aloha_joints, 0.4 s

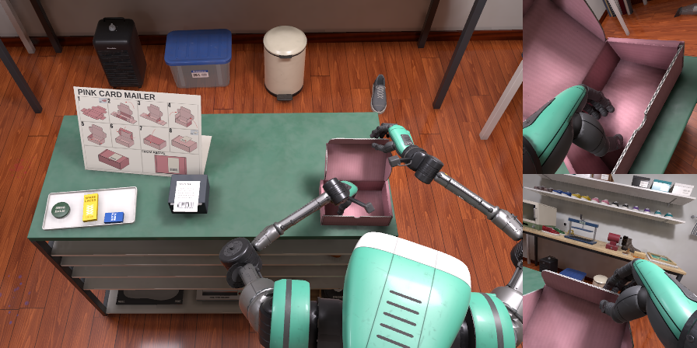R joints 85 43 -80 96 35 -33 78, 657 -35 1053, 39 52 -76, 88 5 48, 14, tips 16 33 124, 21 62 126, 4 61 126, -13 62 122, -28 63 109. L joints 56 29 -58 99 41 -76 30, 524 39 861, -9 5 -99, -89 44 10, 41, tips 15 -19 124, 21 -75 126, 5 -75 125, -12 -76 121, -27 -78 109. Torso joints 252. Base. Camera -267 216 2237, 55 6 -83, 8 -100 -2
[0.973, 0.511, -1.007, 1.731, 0.715, -1.324, 0.516, 0.43, 0.015, -0.019, 0.124, 0.021, -0.075, 0.126, 0.005, -0.075, 0.125, -0.012, -0.076, 0.121, -0.027, -0.078, 0.109, 1.485, 0.743, -1.389, 1.679, 0.615, -0.569, 1.357, 0.14, 0.016, 0.033, 0.124, 0.021, 0.062, 0.126, 0.004, 0.061, 0.126, -0.013, 0.062, 0.122, -0.028, 0.063, 0.109, 0.252, 0.000, 0.000, 0.000]

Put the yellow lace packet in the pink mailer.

[0.970, 0.499, -1.022, 1.698, 0.720, -1.332, 0.504, 0.48, 0.015, -0.019, 0.125, 0.021, -0.084, 0.127, 0.005, -0.075, 0.125, -0.012, -0.076, 0.121, -0.027, -0.078, 0.109, 1.550, 0.782, -1.387, 1.753, 0.683, -0.629, 1.348, 0.25, 0.015, 0.027, 0.124, 0.021, 0.067, 0.126, 0.004, 0.067, 0.126, -0.013, 0.068, 0.122, -0.028, 0.069, 0.109, 0.251, 0.000, 0.000, 0.000]
